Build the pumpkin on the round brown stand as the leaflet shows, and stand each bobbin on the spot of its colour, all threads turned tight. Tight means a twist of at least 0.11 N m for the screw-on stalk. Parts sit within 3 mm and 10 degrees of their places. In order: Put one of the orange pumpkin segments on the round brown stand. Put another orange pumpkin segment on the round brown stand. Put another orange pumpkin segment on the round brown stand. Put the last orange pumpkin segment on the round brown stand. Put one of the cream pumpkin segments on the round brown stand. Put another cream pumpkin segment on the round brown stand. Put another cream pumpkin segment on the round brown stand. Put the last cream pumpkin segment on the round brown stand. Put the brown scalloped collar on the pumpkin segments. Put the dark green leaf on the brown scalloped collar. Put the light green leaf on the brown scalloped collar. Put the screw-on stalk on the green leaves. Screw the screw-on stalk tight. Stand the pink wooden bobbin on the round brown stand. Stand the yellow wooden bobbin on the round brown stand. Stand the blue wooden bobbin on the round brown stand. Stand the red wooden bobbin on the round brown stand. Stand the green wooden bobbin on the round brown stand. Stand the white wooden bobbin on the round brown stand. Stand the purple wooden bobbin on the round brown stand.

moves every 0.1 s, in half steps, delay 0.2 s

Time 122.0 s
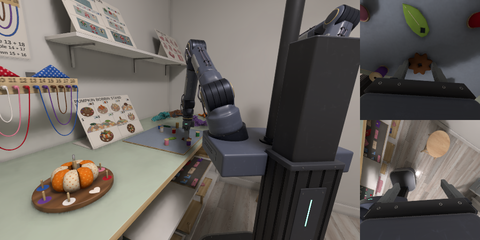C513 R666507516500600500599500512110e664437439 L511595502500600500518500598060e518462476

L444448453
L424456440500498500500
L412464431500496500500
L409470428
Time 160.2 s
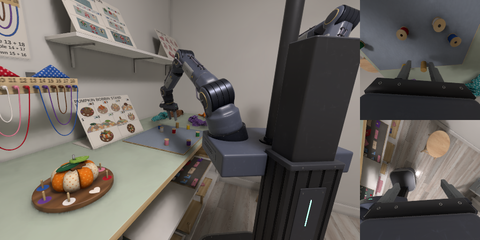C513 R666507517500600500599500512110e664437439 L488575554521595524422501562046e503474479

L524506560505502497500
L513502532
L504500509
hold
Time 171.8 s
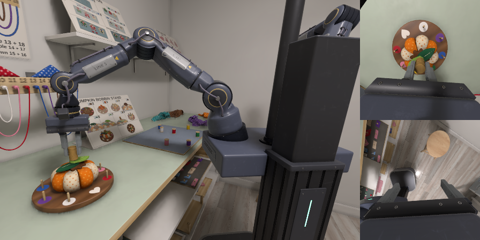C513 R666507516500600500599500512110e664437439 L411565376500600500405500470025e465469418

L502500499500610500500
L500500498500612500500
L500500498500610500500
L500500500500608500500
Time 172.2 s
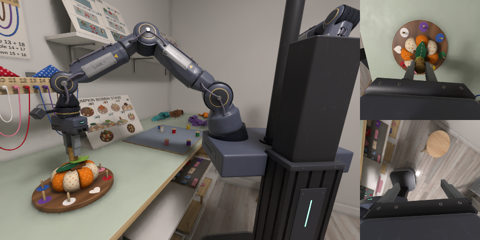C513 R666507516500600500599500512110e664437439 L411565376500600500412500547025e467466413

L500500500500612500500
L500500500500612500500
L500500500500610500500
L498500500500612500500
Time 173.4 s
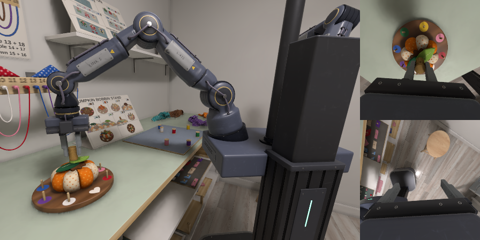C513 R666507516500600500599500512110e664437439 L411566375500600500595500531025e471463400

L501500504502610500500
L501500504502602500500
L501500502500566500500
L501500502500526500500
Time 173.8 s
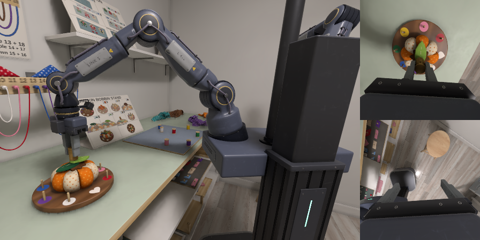C513 R666507516500600500599500512110e664437439 L411566375500600500589500455025e472462396

hold
hold
L503500503502500500510
hold
hold
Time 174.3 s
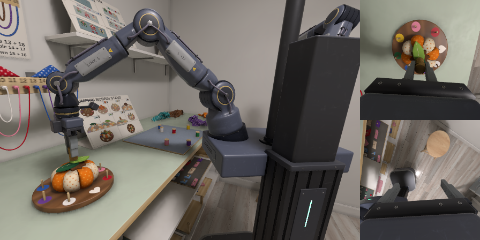C513 R666507516500600500599500512110e664437439 L411566375500600500579500438025e472462394

L503500503500498500500
hold
hold
L500498498500492500500
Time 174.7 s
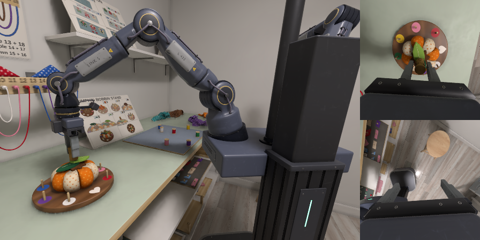C513 R666507516500600500599500512110e664437439 L411566376500600500578500438035e472462394

L500498498500456500500
L502498499500414500500
L502500500500392500500
L502498500500388500500
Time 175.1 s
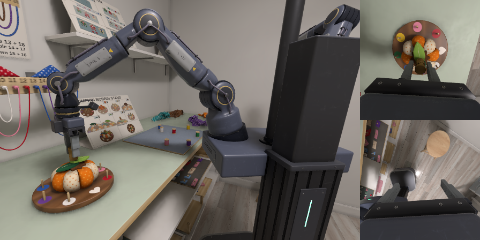C513 R666507516500600500599500512110e664437439 L411566376500600500585500448035e472462395

L500498498500388500500
L502498499500390500500
L502500500500386500500
L502500500500390500500
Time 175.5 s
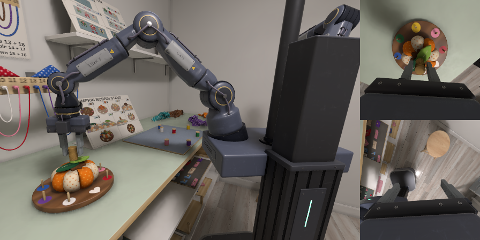C513 R666507516500600500599500512110e664437439 L411566376500600500598500522035e471463399

L500498498500390500500
L500498498500386500500
L502498499500386502500
L502498500500386502500
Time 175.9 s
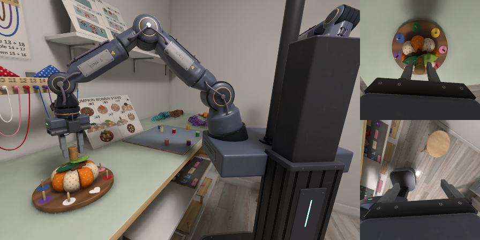C513 R666507516500600500599500512110e664437439 L411566376500600500553500585035e469464404

L502498500500388500500
L502498499500386500500
L502500499500390500500
L502500499500388500500
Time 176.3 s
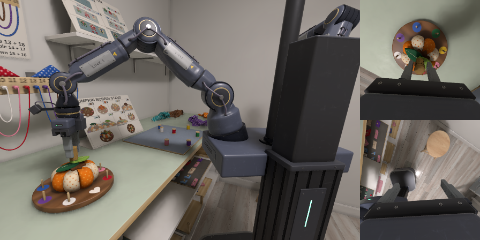C513 R666507516500600500599500512110e664437439 L411566376500600500475500597035e468465408

L502500500502388500500
L500498498500386500500
L500498498500388500500
L500498500500388500500
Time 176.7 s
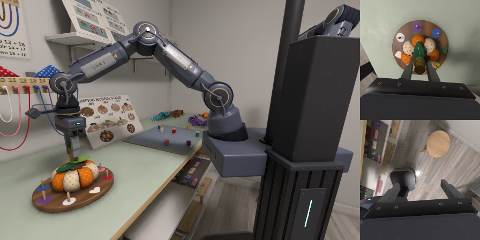C513 R666507516500600500599500512110e664437439 L411566376500600500414500550035e467466413

L502498500500388500500
L502498499500388500500
L502500499500386500500
L500498498500386502500
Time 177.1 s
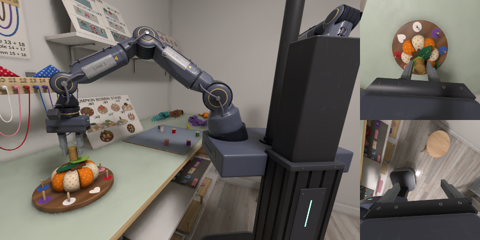C513 R666507516500600500599500512110e664437439 L411566376500600500403500474035e465469417

L502498499500386502500
L502498500500396500500
L502500499500430500500
hold
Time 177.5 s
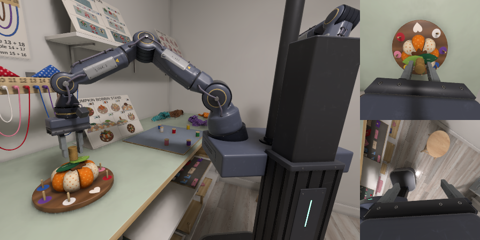C513 R666507516500600500599500512110e664437439 L411566376500600500451500413035e464472421

L502498499500496500500
hold
hold
L502498499500500500465
hold
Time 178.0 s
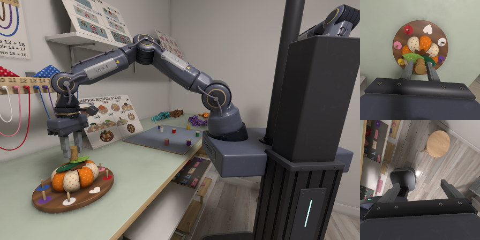C513 R666507516500600500599500512110e664437439 L411566376500600500480500402035e463473423

hold
hold
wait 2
L502500500500508500500
L502500500500546500500
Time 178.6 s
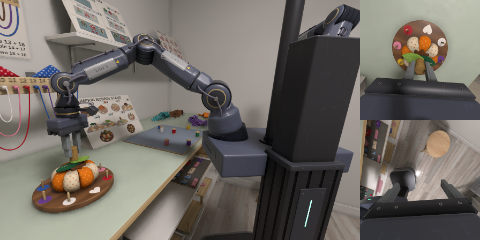C513 R666507516500600500599500512110e664437439 L411566376500600500480500402025e463473423

L502500500500586500500
L502500500500606500500
L502500500500612500500
L502500500500612500500
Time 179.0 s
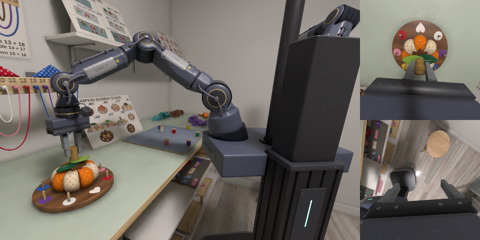C513 R666507516500600500599500512110e664437439 L411566376500600500444500417025e464472421

L500500500502614500500
L500500500502614500500
L500500500500614500500
L500500500500612500500
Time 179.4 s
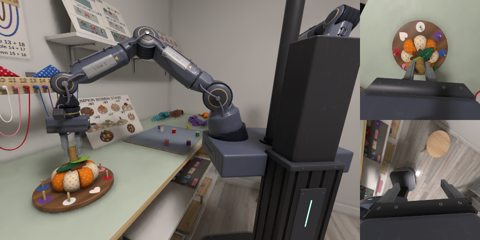C513 R666507516500600500599500512110e664437439 L411566376500600500402500482025e465469417

L500500500500610500500
L500500500500614500500
L500500500500612500500
L500500500500614500500
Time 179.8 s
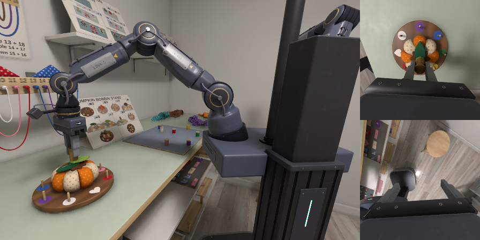C513 R666507516500600500599500512110e664437439 L411566376500600500418500558025e467466412

L500500500500614500500
L500500500500614500500
L500500500500614500500
L500500500500610500500
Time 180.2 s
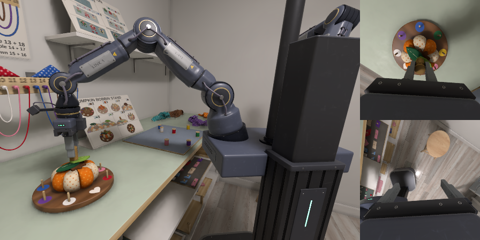C513 R666507516500600500599500512110e664437439 L411566376500600500485500599025e468464408

L500500500500614500500
L500500500500614500500
L500500500500610500500
L500500500500614500500
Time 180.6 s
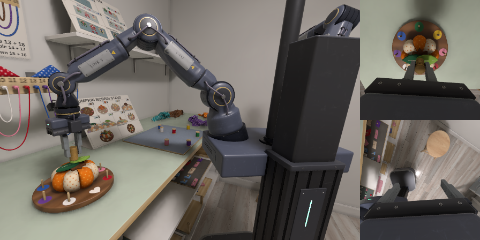C513 R666507516500600500599500512110e664437439 L411566376500600500560500580025e470463403

L500500500500612500500
L500500500500610500500
L500500500500610500500
L500500500500614500500
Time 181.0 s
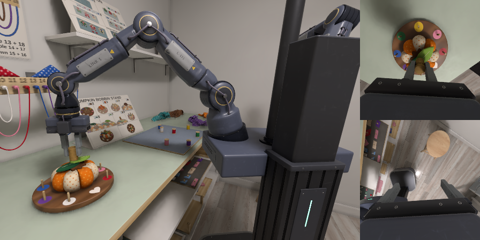C513 R666507516500600500599500512110e664437439 L411566376500600500599500513025e471463399

L500500500500612500500
L502500500500612500500
L502500500500604500500
L502500500500568500500
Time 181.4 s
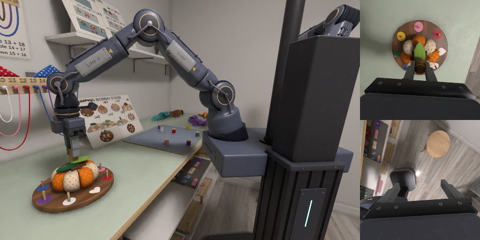C513 R666507516500600500599500512110e664437439 L411566376500600500579500438025e472462395

L502500500500526500500
hold
hold
L502500500500500500510
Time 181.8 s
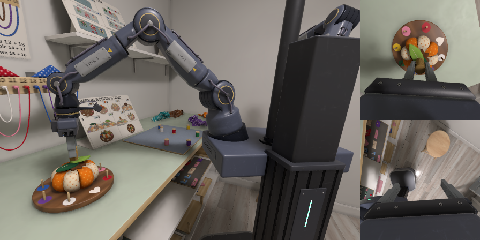C513 R666507516500600500599500512110e664437439 L411566376500600500548500412025e473462392

hold
hold
hold
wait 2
L500498498500492500500
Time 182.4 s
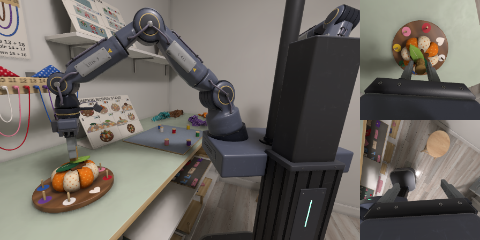C513 R666507516500600500599500512110e664437439 L411566376500600500548500412035e473462392

L500498498500456500500
L500498498500416500500
L502498500500392500500
L502498500500388500500
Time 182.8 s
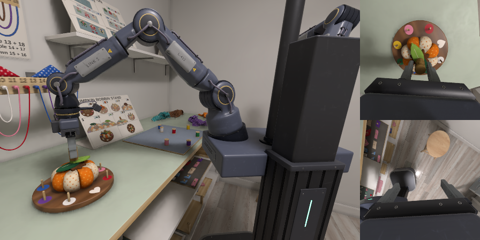C513 R666507516500600500599500512110e664437439 L411566376500600500564500423035e473463393

L502498499500388500500
L500498498500388500500
L502498499500388500500
L502498500500388500500
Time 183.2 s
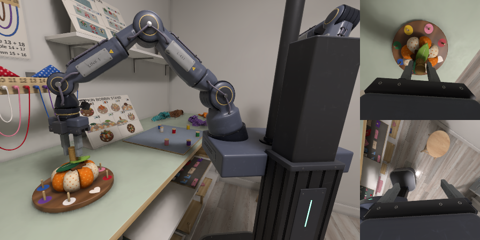C513 R666507516500600500599500512110e664437439 L411566376500600500600500492035e471463397

L502498500500390500500
L502498500500388500500
L502500499500388500500
L502500499500386500500
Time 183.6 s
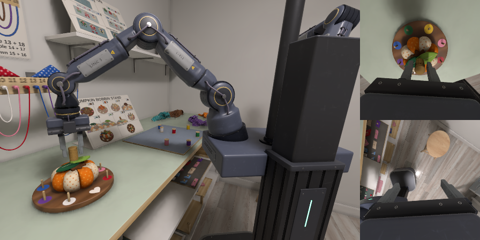C513 R666507516500600500599500512110e664437439 L411566376500600500577500564035e470463401

L502500499500388500500
L500498498500388500500
L500498498500388500500
L500498498500388500500
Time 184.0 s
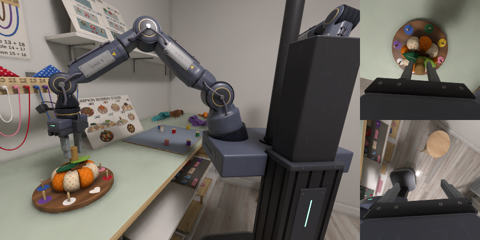C513 R666507516500600500599500512110e664437439 L411566376500600500508500600035e469464406

L502498500500388500500
L502498500500386500500
L502498500500388500500
L502498499500388500500
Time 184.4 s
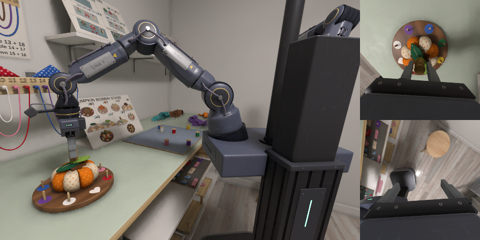C513 R666507516500600500599500512110e664437439 L411566376500600500434500575035e467466410

L502498499500388500500
L502500499500388500500
L500500498500388500500
L500498498500388502500
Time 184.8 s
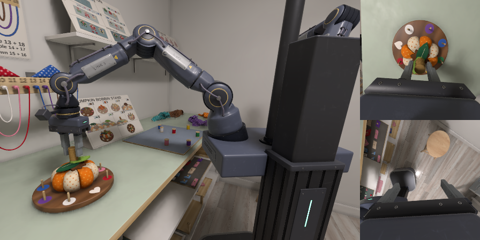C513 R666507516500600500599500512110e664437439 L411566376501600500400501506035e466468415

L502498500500388502500
L502498500500388500500
L502500499500388500500
L500500498500398500500
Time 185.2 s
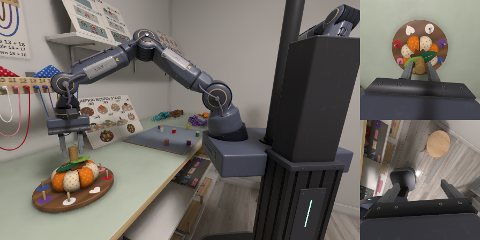C513 R666507516500600500599500512110e664437439 L411566376500600500426500433035e465470419

L502498499500434500500
hold
hold
hold
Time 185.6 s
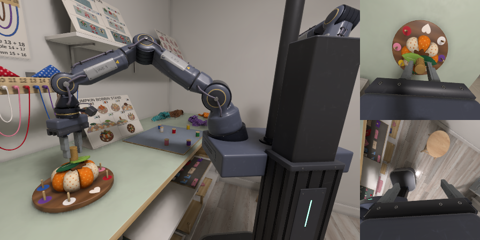C513 R666507516500600500599500512110e664437439 L411566376500600500476500403035e463473423

hold
L500498498500500500465
hold
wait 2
L502498499500508500500
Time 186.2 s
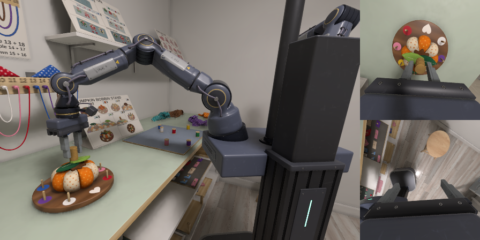C513 R666507516500600500599500512110e664437439 L411566376500600500476500403028e463473423

L502500499500544500500
L502500499502584500500
L502500499502606500500
L502500499500614500500
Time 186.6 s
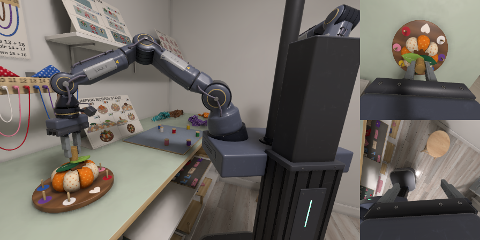C513 R666507516500600500599500512110e664437439 L411566376500600500465500406025e463473422

L502500499500614500500
L502500499502612500500
L502500499500612500500
L500500498500612500500
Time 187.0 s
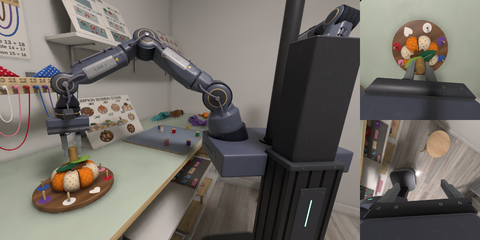C513 R666507516500600500599500512110e664437439 L411566376500600500410500457025e465469418

L500500498500612500500
L500500498500614500500
L500500498500612500500
L500500498500614500500
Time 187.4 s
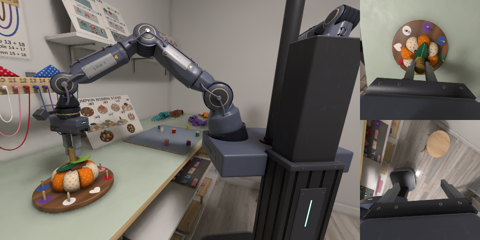C513 R666507516500600500599500512110e664437439 L411566376500600500406500535025e466467413

L500500498500612500500
L499500498500614500500
L498500500500614500500
L498500500500612500500
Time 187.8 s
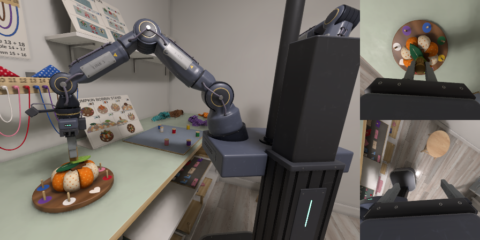C513 R666507516500600500599500512110e664437439 L411566376500600500459500591025e468465409

L498500500500614500500
L498500500500612500500
L498500500500612500500
L500500502500614500500
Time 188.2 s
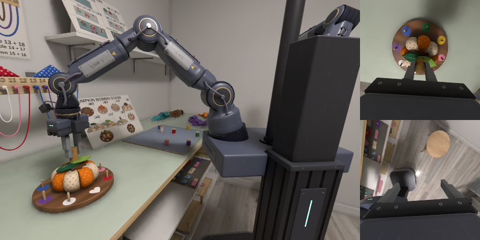C513 R666507516500600500599500512110e664437439 L411566376500600500537500593025e469464404

L500500502500614500500
L500500502500612500500
L500500502500612500500
L500500502500610500500
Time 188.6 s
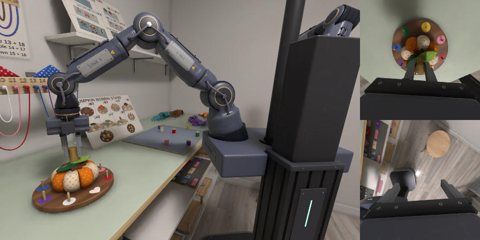C513 R666507516500600500599500512110e664437439 L411566375500600500593500538025e471463400

L501500502500612500500
L501500502500614500500
L501500502500614500500
L501500502500604500500
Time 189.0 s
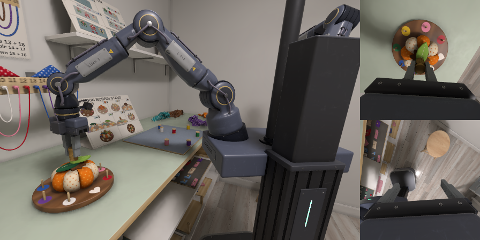C513 R666507516500600500599500512110e664437439 L411566375500600500592500461025e472463395

L502500500500568500500
L502500500500526500500
hold
L504498501500500500500
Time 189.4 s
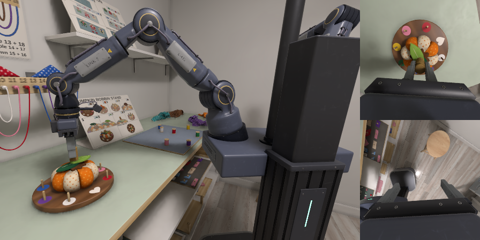C513 R666507516500600500599500512110e664437439 L411566376500600500547500411025e473463392

hold
L504500501500500500510
hold
hold
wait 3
